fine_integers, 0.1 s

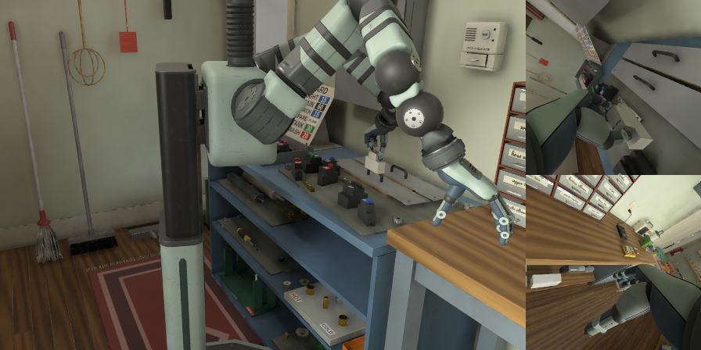R 343 -541 245, 0 0 -100, 77 -64 0, 81, tips 13 -10 103, 18 89 104, 3 90 105, -11 90 102. L 506 149 150, 0 0 -100, 13 -99 0, 24, tips 13 -15 104, 13 -64 105, 5 -38 53, -9 -36 47. Base. Camera -115 -1125 566, 19 92 -33, 98 -20 1
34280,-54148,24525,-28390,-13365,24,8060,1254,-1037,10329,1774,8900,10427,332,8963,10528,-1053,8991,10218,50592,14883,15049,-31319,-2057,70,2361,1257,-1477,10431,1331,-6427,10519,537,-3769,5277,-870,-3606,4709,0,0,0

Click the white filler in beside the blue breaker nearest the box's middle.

34290,-53948,24638,-28399,-13376,34,8060,1251,-1032,10330,1776,8896,10428,329,8961,10529,-1056,8988,10219,50595,15073,15013,-31353,-2062,77,893,1737,-5412,8755,1854,-2338,8713,538,-3771,5268,-867,-3529,4778,-238,1942,604
